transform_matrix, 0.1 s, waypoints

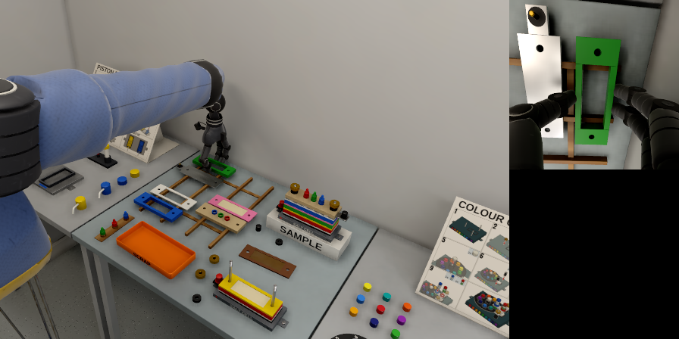R 972 68 32, 2 1 -100, 100 1 2, 50, tips 0 -37 176, 15 36 178, -15 36 178. Base. Camera -131 -750 948, 72 41 -56, 54 -84 7
matrix: -0.008 1.000 0.021 0.972 1.000 0.008 0.007 0.068 0.007 0.021 -1.000 0.032; gripper: 0.050; thumb: 0.000 -0.037 0.176; index: 0.015 0.036 0.178; middle: -0.015 0.036 0.178
base: 0.000 0.000 0.000

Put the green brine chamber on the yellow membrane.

matrix: -0.008 1.000 0.021 0.972 1.000 0.007 0.007 0.068 0.007 0.021 -1.000 0.052; gripper: 0.035; thumb: 0.000 -0.017 0.171; index: 0.015 0.020 0.174; middle: -0.015 0.020 0.174
